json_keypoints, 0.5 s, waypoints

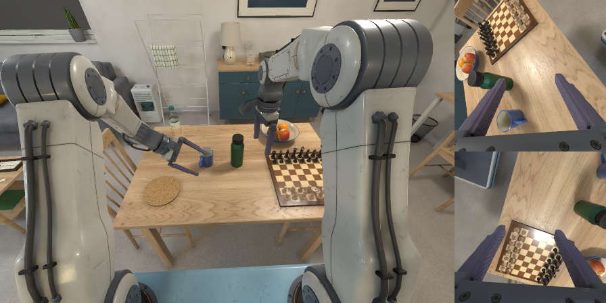R 735 -149 351, 0 0 -100, 96 27 0, 80. L 732 82 266, 12 -70 -70, -82 33 -47, 80. Camera 243 -4 763, 74 -3 -67, -5 -100 0
{"right": {"points": [735.6, -148.7, 471.3, 687.0, -162.7, 351.5, 783.3, -135.7, 351.0]}, "left": {"points": [717.0, 166.1, 350.3, 690.9, 98.3, 242.5, 772.9, 65.7, 289.5]}}

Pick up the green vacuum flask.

{"right": {"points": [803.4, -104.4, 436.1, 758.2, -83.5, 316.0, 849.1, -125.2, 316.2]}, "left": {"points": [770.9, 108.0, 237.3, 782.3, -2.4, 169.6, 870.0, 30.2, 205.0]}}
